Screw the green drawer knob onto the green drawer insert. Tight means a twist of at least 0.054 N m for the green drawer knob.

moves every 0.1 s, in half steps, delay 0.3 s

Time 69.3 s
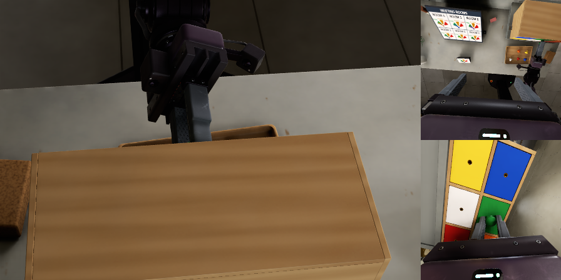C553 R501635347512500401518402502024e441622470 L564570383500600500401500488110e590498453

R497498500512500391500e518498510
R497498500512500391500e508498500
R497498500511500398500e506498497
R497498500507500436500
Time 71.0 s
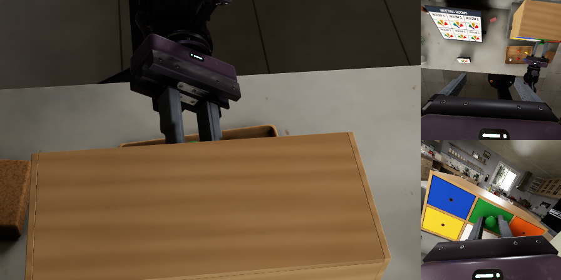C553 R501635347511500401428431492032e444622473 L564570383500600500401500488110e590498453

R497500503488500609500
R499498504488500609500e474494458
R499498504488502609500
R497498503488502609500
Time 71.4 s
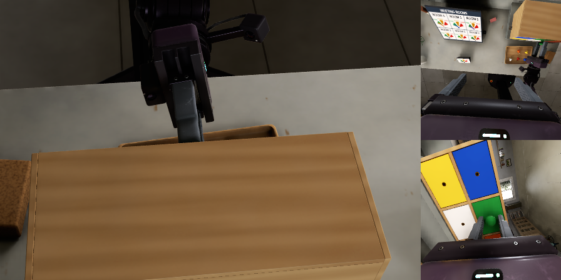C553 R501635347512500401503400501032e436622464 L564570383500600500401500488110e590498453

R499498501488500609500e480488455
R499498501488500609500
R497498500488500609500
R499498501488500609500e489486460
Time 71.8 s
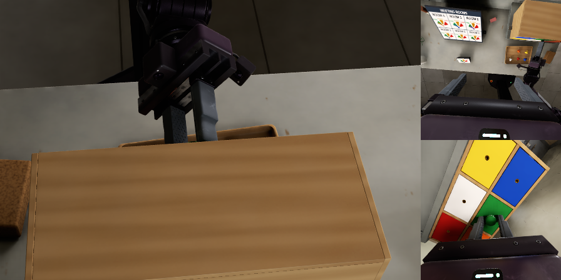C553 R501635348511500401576436509032e431620456 L564570383500600500401500488110e590498453

R499498501488500609500
R497498503488500609500
R497498503488500609500e494482463
R499498501488502609500
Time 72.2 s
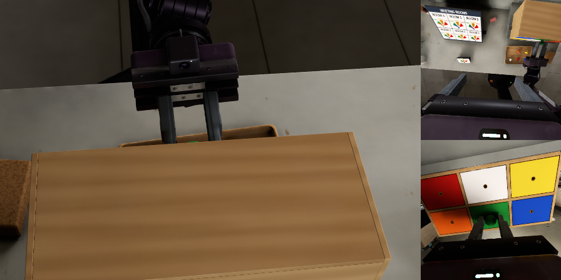C553 R501635348512500401598515511032e428617448 L564570383500600500401500488110e590498453

R499498501488502609500
R499498501488500609500e498482465
R499498501488500609500
R496498501488500609500
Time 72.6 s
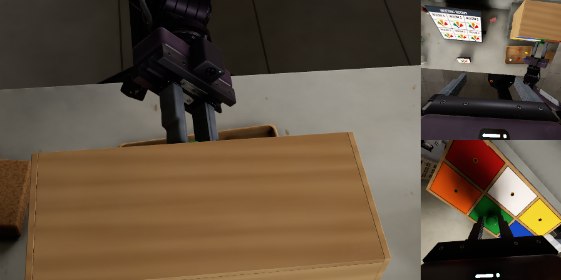C553 R501635348511500401555584506032e427613441 L564570383500600500401500488110e590498453

R497498503488500609500e500480469
R499498501488500609500
R499498501488500609500
R499500501488500609500
